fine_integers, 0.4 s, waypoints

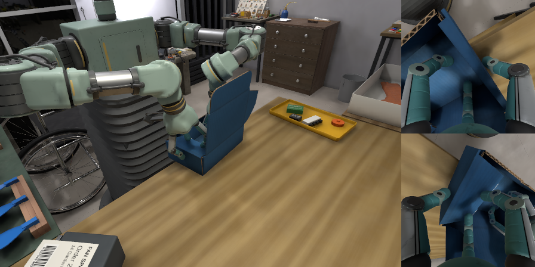R 469 -39 70, -3 30 -95, -9 95 30, 57, tips 0 -43 147, 28 17 147, -29 18 147. L 453 122 20, 0 12 -99, -4 99 12, 57, tips 0 36 147, 32 -18 146, -31 -19 147. Base. Camera 907 -396 485, -62 56 -56, 69 72 -5
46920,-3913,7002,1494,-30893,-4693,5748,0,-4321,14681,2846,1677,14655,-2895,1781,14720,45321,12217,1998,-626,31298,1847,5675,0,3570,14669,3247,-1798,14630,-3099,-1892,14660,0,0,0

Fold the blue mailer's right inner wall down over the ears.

47038,-4311,4680,1548,-31191,-2326,4688,0,-3521,14581,2506,1447,14657,-2575,1526,14505,44986,12322,658,-625,31297,2190,7272,0,3443,14651,4829,-3308,15030,-3399,-1892,14760,3,-8,-6
